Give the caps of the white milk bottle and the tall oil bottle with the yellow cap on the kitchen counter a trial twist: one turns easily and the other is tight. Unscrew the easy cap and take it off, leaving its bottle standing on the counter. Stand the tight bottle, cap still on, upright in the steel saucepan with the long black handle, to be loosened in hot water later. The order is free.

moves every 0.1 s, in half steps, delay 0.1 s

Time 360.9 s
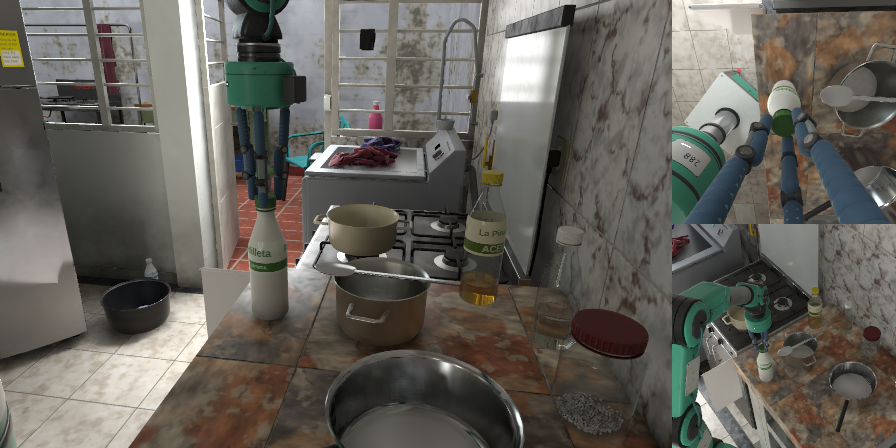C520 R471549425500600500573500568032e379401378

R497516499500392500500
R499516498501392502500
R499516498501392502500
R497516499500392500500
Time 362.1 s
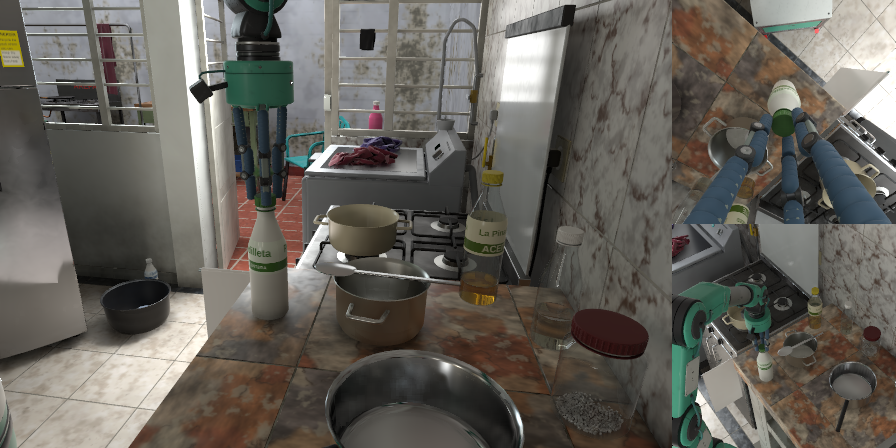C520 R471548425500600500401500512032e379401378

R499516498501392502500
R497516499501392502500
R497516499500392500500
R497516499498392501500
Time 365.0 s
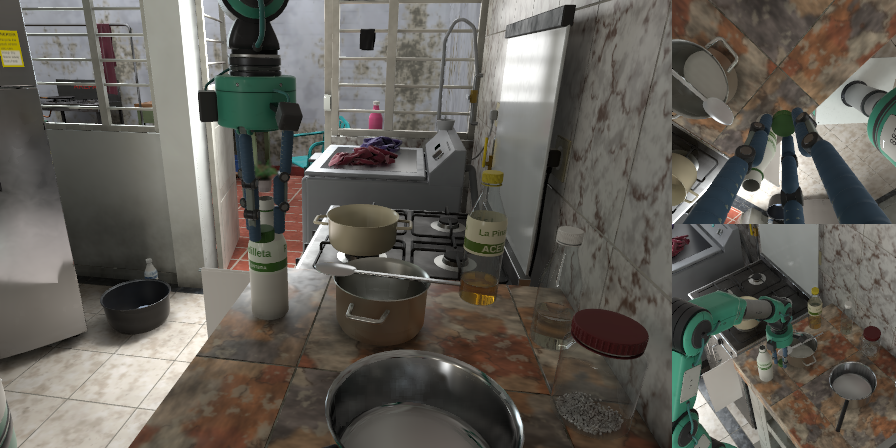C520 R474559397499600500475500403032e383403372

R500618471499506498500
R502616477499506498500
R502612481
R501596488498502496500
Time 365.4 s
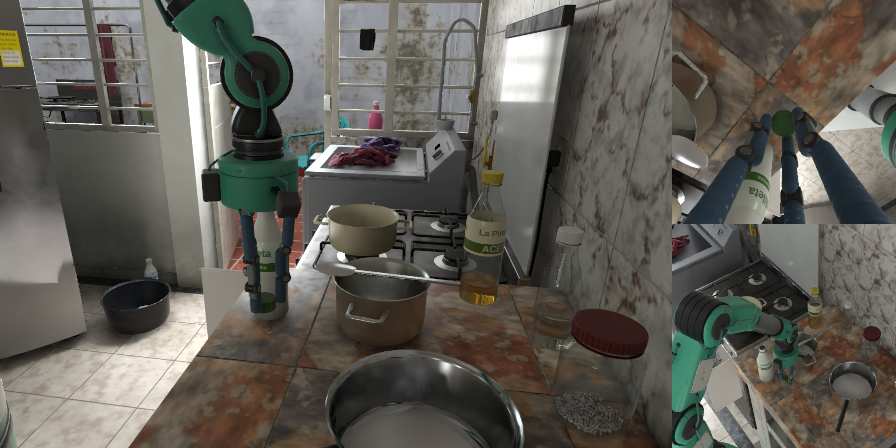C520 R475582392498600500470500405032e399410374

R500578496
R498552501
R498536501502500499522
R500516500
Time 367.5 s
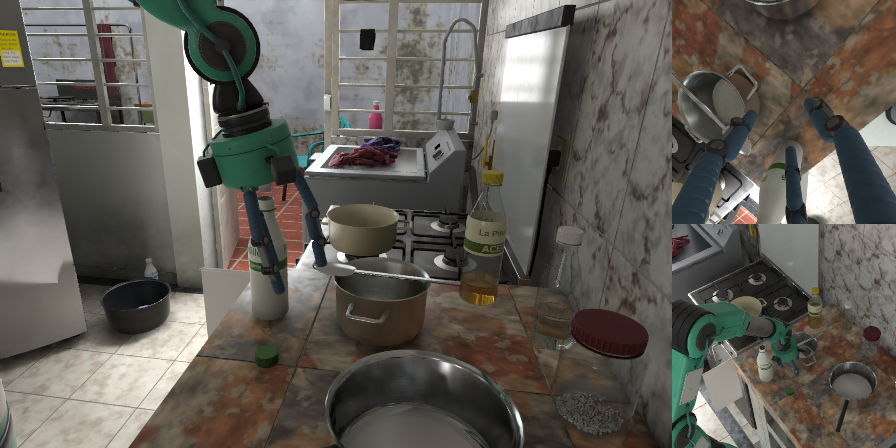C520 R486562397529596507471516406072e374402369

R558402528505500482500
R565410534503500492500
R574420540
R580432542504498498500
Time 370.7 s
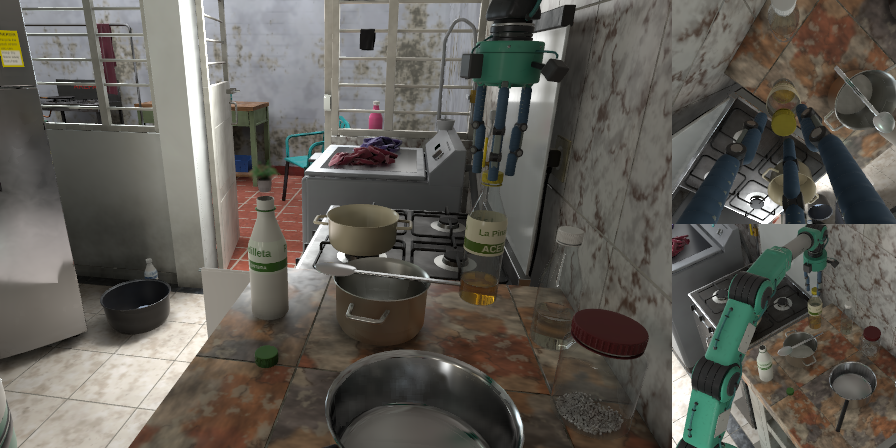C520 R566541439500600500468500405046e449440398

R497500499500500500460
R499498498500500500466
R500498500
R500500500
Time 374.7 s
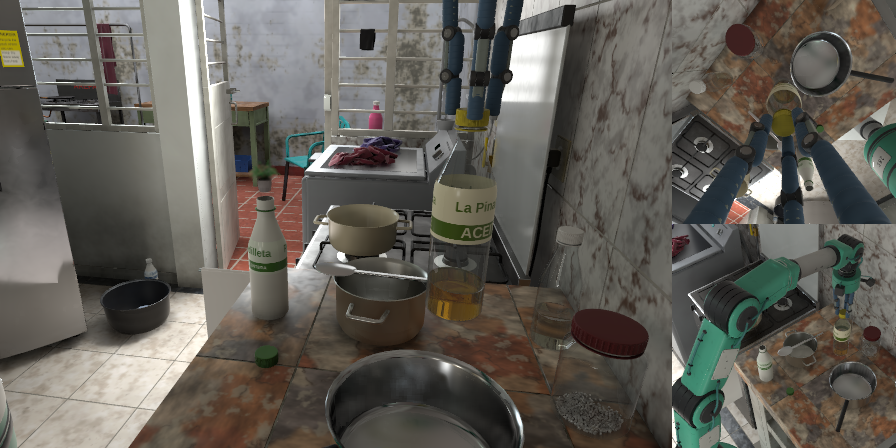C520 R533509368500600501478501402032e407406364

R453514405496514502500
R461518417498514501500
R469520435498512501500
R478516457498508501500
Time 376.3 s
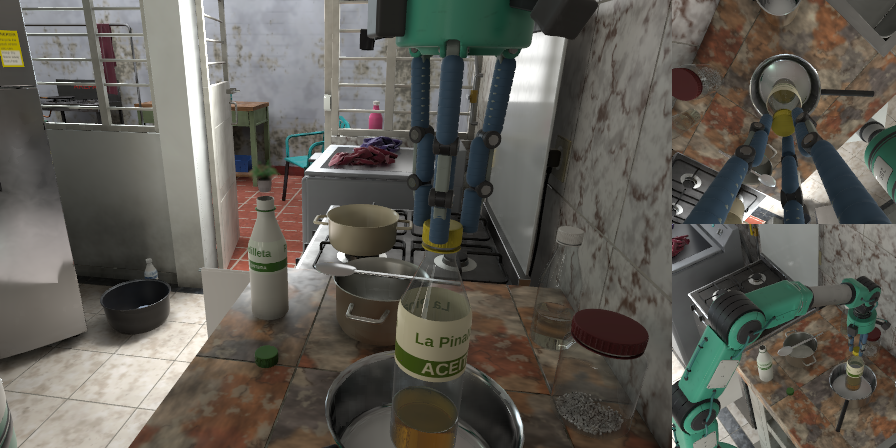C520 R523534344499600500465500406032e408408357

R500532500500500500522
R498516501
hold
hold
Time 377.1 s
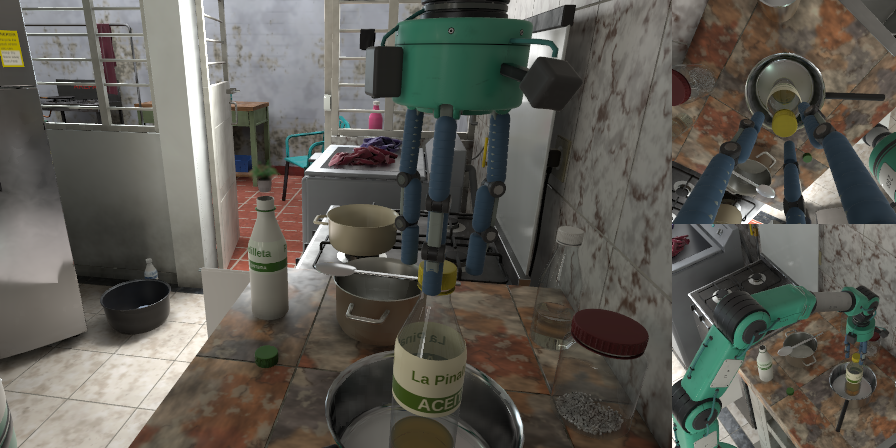C520 R523541343500600500465500406054e410409357

R500480500500500500518
R500460500499500498500
R492438502500500496500
R479430503498500492500
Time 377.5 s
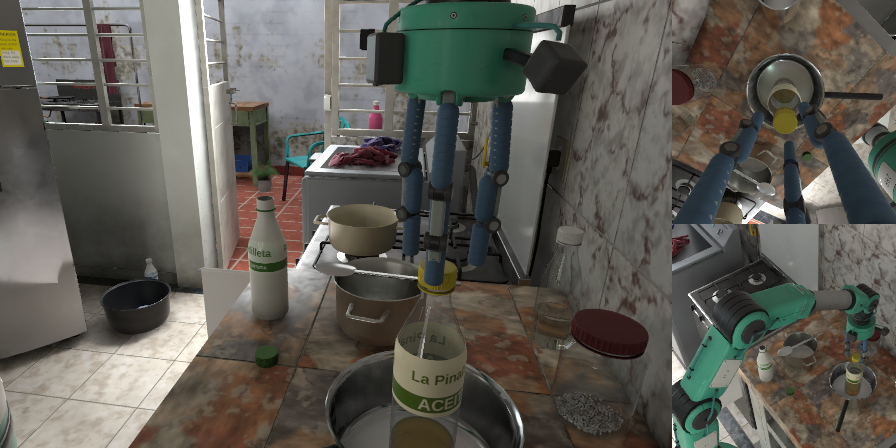C520 R523536344500600500465500406070e406407357

R467436505499500483500
R456450505496500473500
R450466506495500467500
R450474506495500467500
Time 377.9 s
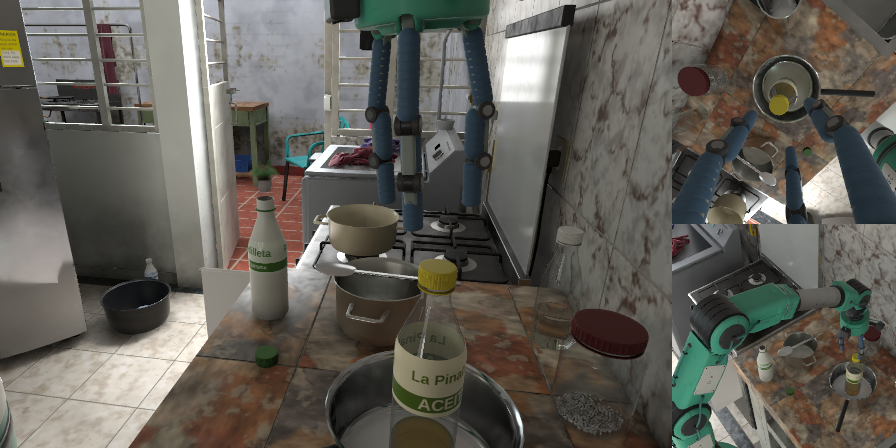C520 R516524344515599498465504406072e385400359

R452480507497500470500
R454484506496500473500
R457488507497500479500
R463490506498500486500
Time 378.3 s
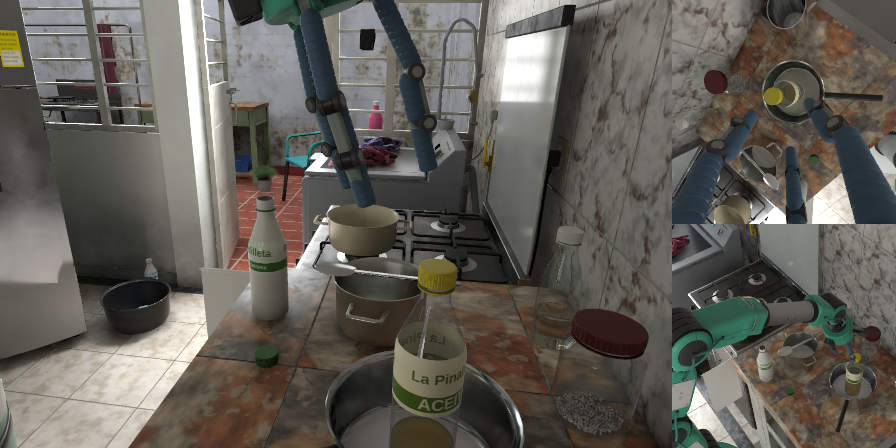C520 R506520345536593496466509406072e363397362

R479494501
hold
hold
hold
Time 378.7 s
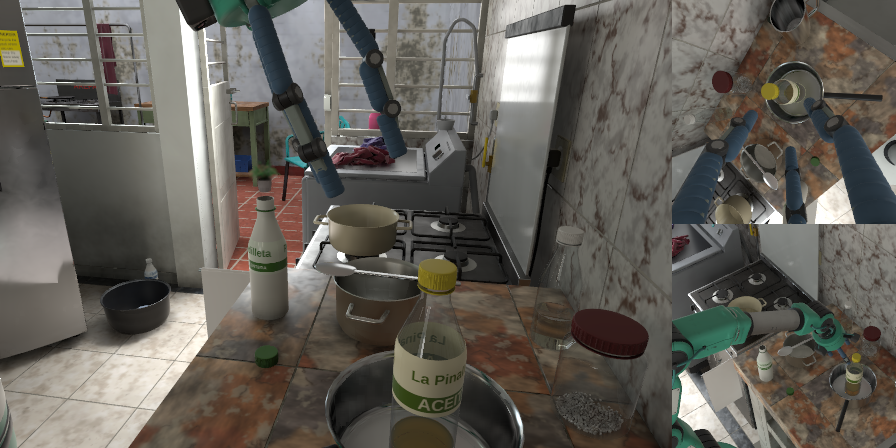C520 R502519346540592495467510406072e358397363

hold
hold
hold
hold
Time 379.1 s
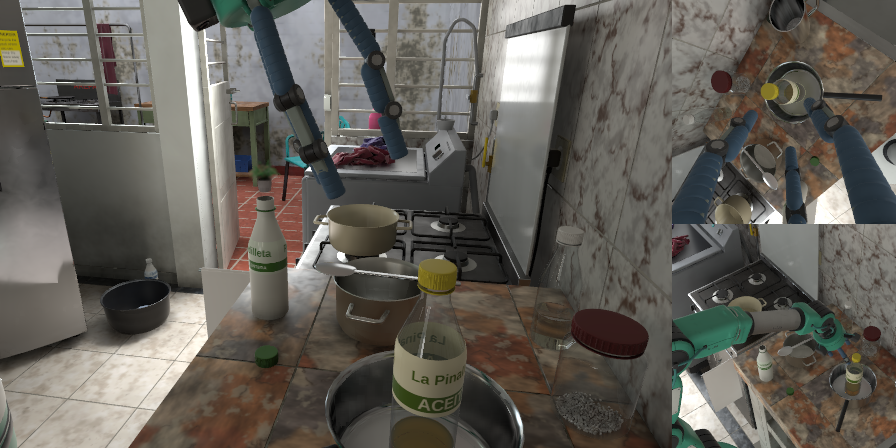C520 R502519346540592495467510406072e358397363

hold
hold
hold
hold
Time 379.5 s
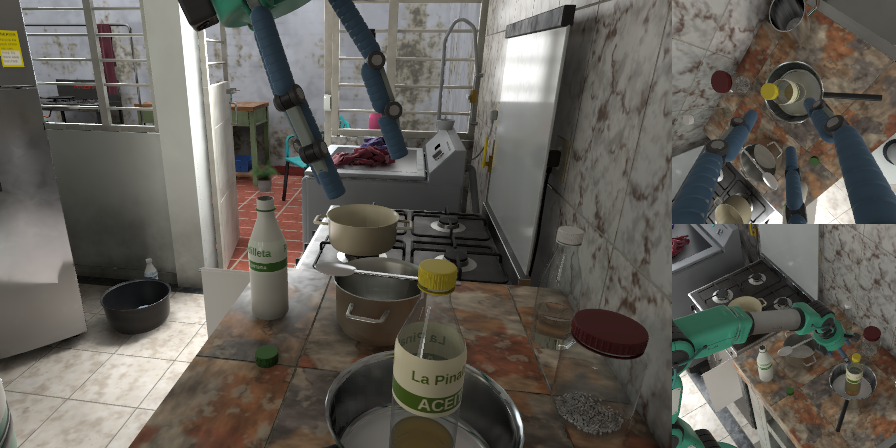C520 R502519346539592495467510406072e358397363

hold
hold
hold
hold
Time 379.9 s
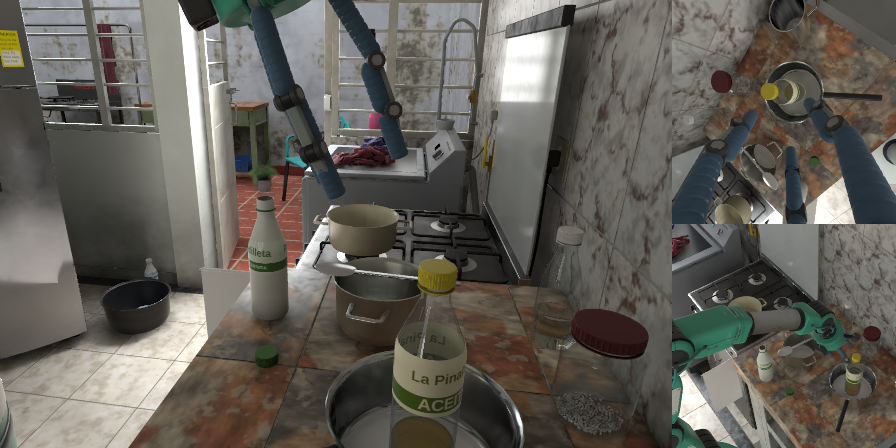C520 R502519346539592495467510406072e358397363

done
